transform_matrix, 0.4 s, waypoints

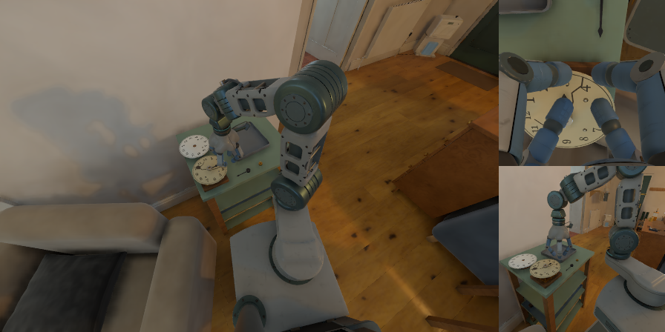R 452 166 128, 1 0 -100, -90 44 0, 34, tips 0 -26 157, 26 0 157, 0 26 157, -26 0 157. Base. Camera 10 151 712, 55 -10 -83, -17 -98 0
matrix: -0.437 -0.900 0.005 0.452 -0.900 0.437 0.004 0.166 -0.006 -0.003 -1.000 0.128; gripper: 0.034; thumb: 0.000 -0.026 0.157; index: 0.026 0.000 0.157; middle: 0.000 0.026 0.157; ring: -0.026 0.000 0.157
base: 0.000 0.000 0.000

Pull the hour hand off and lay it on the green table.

matrix: -0.425 -0.905 0.002 0.450 -0.905 0.425 0.003 0.248 -0.003 0.000 -1.000 0.136; gripper: 0.033; thumb: 0.000 -0.026 0.158; index: 0.027 0.000 0.157; ring: -0.027 0.000 0.157
